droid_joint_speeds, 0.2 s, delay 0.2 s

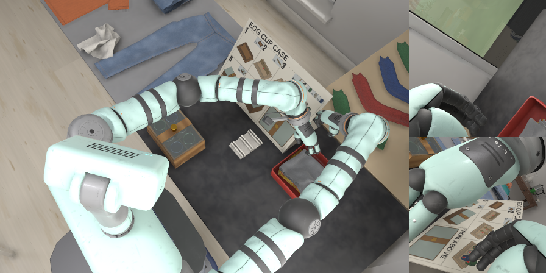R joints 87 14 -19 24 100 -98 -48, 656 -40 285, 18 2 -98, -3 100 1, 30, tips 12 18 105, 17 60 105, 3 60 105. L joints 78 23 -50 64 107 -78 -19, 577 -43 261, 15 -2 -99, -6 100 -3, 29, tips 12 -19 104, 18 -60 105, 3 -60 105. Torso joints 283. Base. Camera 87 -229 1228, 24 36 -90, 82 -57 0

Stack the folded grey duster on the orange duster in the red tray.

[0.16, -0.06, -0.06, -0.44, 0.06, 0.14, -0.30, 0.63, 0.000, 0.000, 0.000, 0.000, 0.000, 0.000, 0.000, 0.000, 0.000, -0.07, -0.15, 0.13, -0.22, -0.05, -0.12, -0.10, 0.64, 0.000, 0.000, 0.000, 0.000, 0.000, 0.000, 0.000, 0.000, 0.000, 0.063, 0.000, 0.000, 0.00]
